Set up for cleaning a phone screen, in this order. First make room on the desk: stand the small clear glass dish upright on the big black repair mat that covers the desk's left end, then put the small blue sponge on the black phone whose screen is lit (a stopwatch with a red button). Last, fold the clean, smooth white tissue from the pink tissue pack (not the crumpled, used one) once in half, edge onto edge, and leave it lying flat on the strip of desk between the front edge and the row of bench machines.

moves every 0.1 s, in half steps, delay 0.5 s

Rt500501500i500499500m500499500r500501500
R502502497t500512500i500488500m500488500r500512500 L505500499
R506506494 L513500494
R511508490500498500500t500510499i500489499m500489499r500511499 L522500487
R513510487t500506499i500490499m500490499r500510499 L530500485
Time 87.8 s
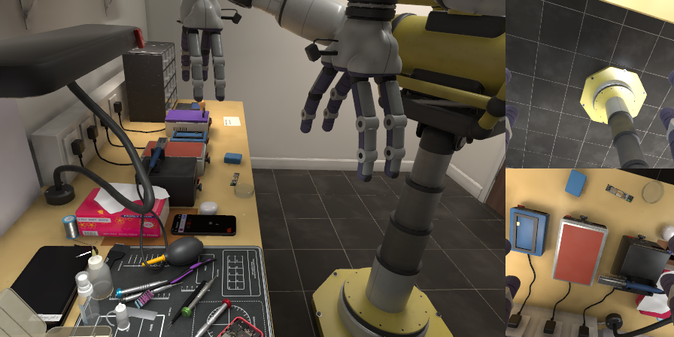C527 R468557500500600500531500405202t529383735i529616735m471616735r471384735e492492614 L553564413500600500469500595202t529617735i529383734m471383734r471617734e636488329

R515512483t500505500i500489500m500489500r500511500 L538500483
R517514482500498500500t500506500i500488500m500488500r500512500 L543500479
R521516480t500508500i500488500m500488500r500512500 L547500476
R522518478500498500500t500508500i500488500m500488500r500512500 L547500476
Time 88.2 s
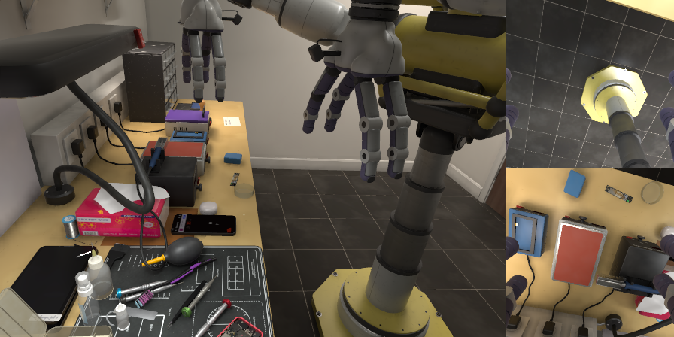C527 R468558499500600500531500405184t529395735i529605735m471605735r471395735e492492613 L555564412500600500469500595202t529617735i529383734m471383734r471617734e637488328

R524522475500496500500t500508500i500488500m500488500r500512500 L547498476
R526524471t500508500i500488500m500488500r500512500e495498481 L547498476e543498479
R528522472498496499500t500509500i500488500m500488500r500512500 L544500477e542498481
R528520472t500510500i500488500m500488500r500512500 L546500478e539504481
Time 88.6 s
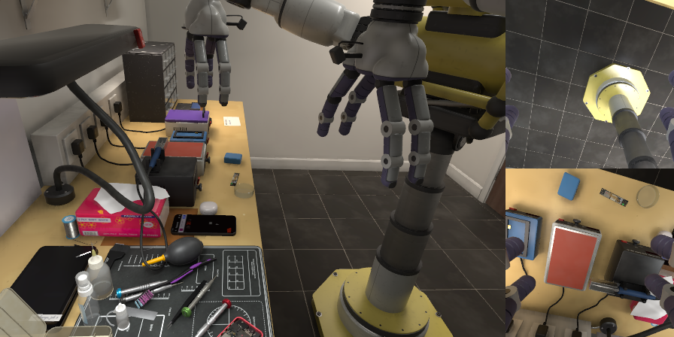C527 R472561495500600500532500405163t529403734i529591735m471591735r471409735e491493611 L564564408499600500469500595202t529617735i529383734m471383734r471617734e644488323

R526524471t500510500i500488500m500488500r500512500 L542500481e539504481
R526524471501496498500t500510500i500488500m500488500r500512500 L536500482
R528524472t500510500i500488500m500488500r500512500 L530500485
R529524471498496499500t500510500i500488500m500488500r500512500 L521500489
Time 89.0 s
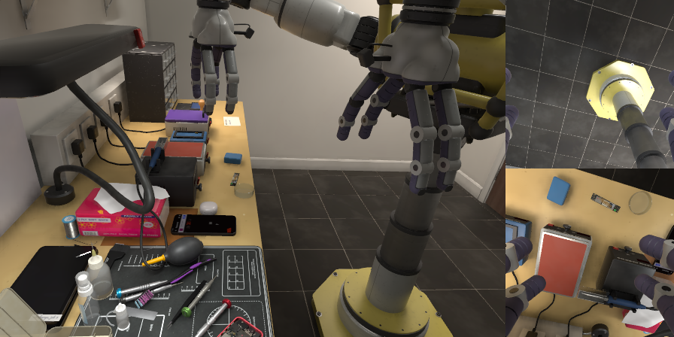C527 R478566490499600500534501406137t529414734i529576734m471576734r471424734e490493607 L574564402498600500469500595202t529617735i529383734m471383734r471617734e654489317

R529524471t500512500i500495500m500495500r500505500 L513502494
R528524472498498499500t500512500i500495500m500495500r500505500
R525524473498496499500t500512500e496500475
R525524473498496499500t500501500
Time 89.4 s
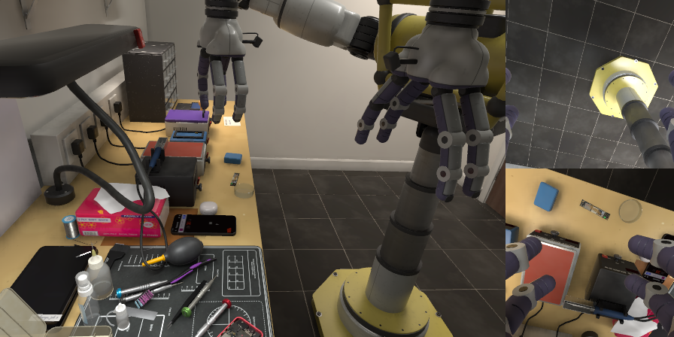C527 R484571484500600501536501407109t529427734i529561734m471561734r471439734e488493602 L583564398499600500470499595202t529617735i529383734m471383734r471617734e664490313

R528524472498496499500t500505499i500488498m500488498r500512498
R527526474t500505500i500499500m500499500r500501500
R523530477500496500500t500509499i500491498m500491498r500509498
R519530479t500502501i500505501m500505501r500495501
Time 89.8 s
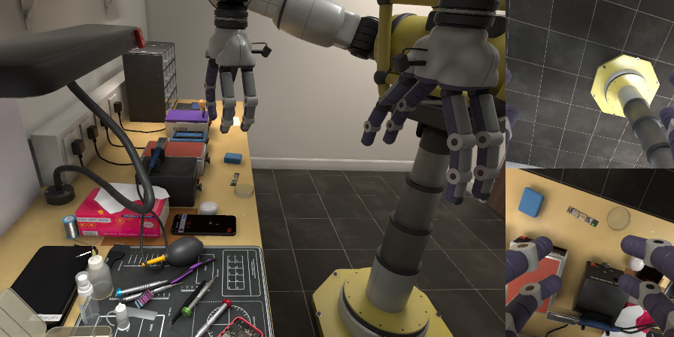C527 R490577477500600500538500408086t529441734i529553735m471553735r471447734e487495596 L585564397499600500470500595202t529617735i529383734m471383734r471617734e667491312

R518528481498498499500
R514528485498498499500
R512526488497498501500
R511526490e498506492
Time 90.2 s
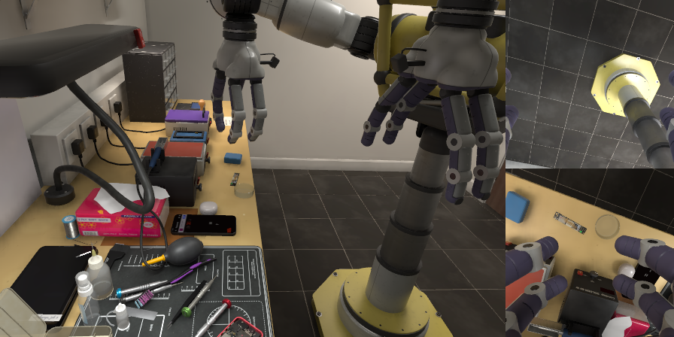C527 R496582471500600500541500409072t529448734i529547734m471547734r471453734e486496589 L585564397500600500469500595202t529617735i529383734m471383734r471617734e666490312

R510526492e499504490
R507526492
R506528494
R505526496
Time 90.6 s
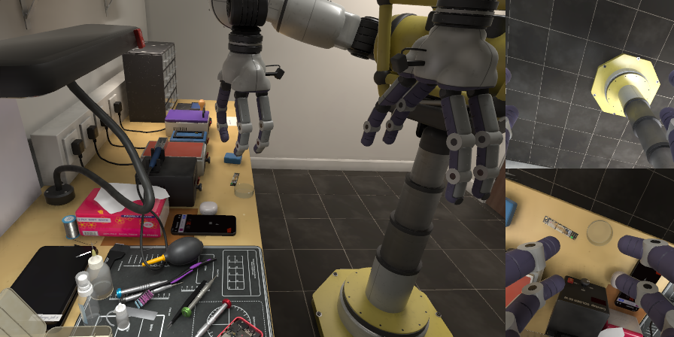C527 R499589468500600501542501409075t529449735i529550734m471550734r471450734e485498584 L585564397500600500469500595202t529617735i529383734m471383734r471617734e666490312

R505526496
R504528498
R501530498
R501530498
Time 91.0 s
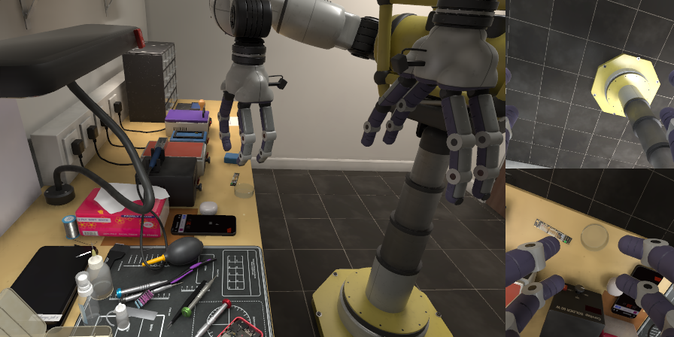C527 R501595465500600500543500409075t529449735i529550734m471550734r471450734e484500582 L585564397500600500469500595202t529617735i529383734m471383734r471617734e666490312

R501526498e498508499
R502528501e498510499
R502528501e498510499
R500530500 L500500500
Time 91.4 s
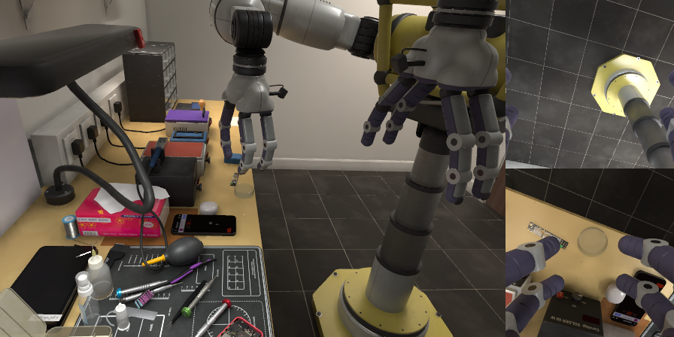C527 R502601465500600500543500410075t529449735i529550734m471550734r471450734e484503581 L585564397500600500469500595202t529617735i529383734m471383734r471617734e666490312

R498526499
R500522500
R500518500
R500516500
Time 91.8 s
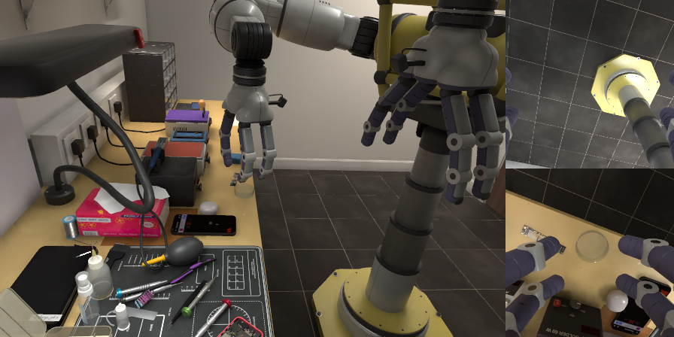C527 R502607465500600500543500410075t529449735i529550734m471550734r471450734e483506580 L585564397500600500469500595202t529617735i529383734m471383734r471617734e666490312

R500510500
hold
hold
R500502500t500502500i500499500m500499500r500501500
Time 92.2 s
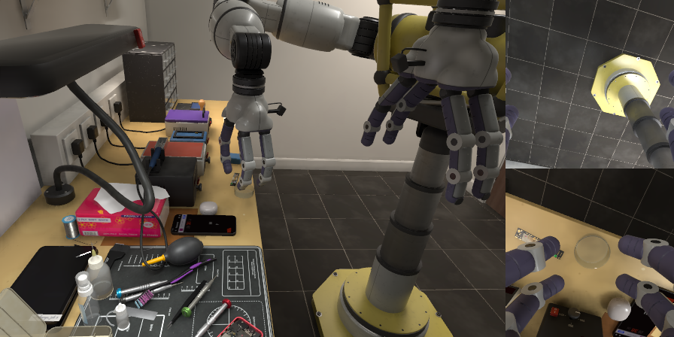C527 R502613465500600500543500410075t529449735i529550734m471550734r471450734e483509579 L585564397500600500469500595202t529617735i529383734m471383734r471617734e666490312

R501512498t500512500i500489500m500489500r500511500
R501522498t500506499i500492499m500492499r500508499
R501526498t500504500i500497500m500497500r500503500
R502528497t500503500i500497500m500497500r500503500
R502528497t500512498i500486497m500486497r500514497e499510495
